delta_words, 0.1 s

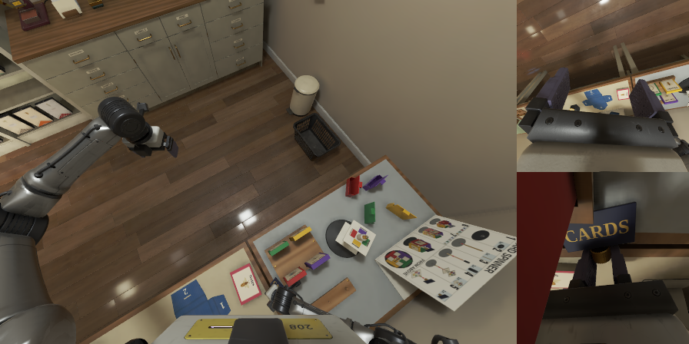R 68 961 -229, -15 98 -15, 69 0 -72, 25. L -326 542 278, 0 100 0, 100 0 0, 94. Base. Camera 985, 0 94 35, 100 0 0

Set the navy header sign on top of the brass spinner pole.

R up 6 close 25 B500500500
